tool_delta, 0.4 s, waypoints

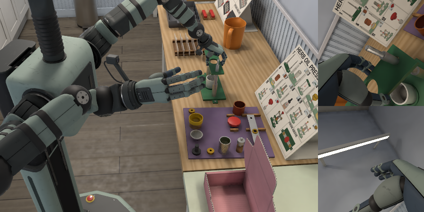R 57 428 603, 87 -11 48, 40 -42 -81, 81, tips 13 -10 103, 18 89 104, 3 90 105, -11 90 102. L 249 872 1303, 1 99 11, -100 2 -8, 52, tips 13 -6 105, 20 -71 105, 5 -71 105, -8 -36 47. Base. Camera 1032, -1 65 76, 100 1 0

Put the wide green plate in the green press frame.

R500500500500500500500 L505501550500500500486t502466493i499517498m500516496r500500500 B500500500
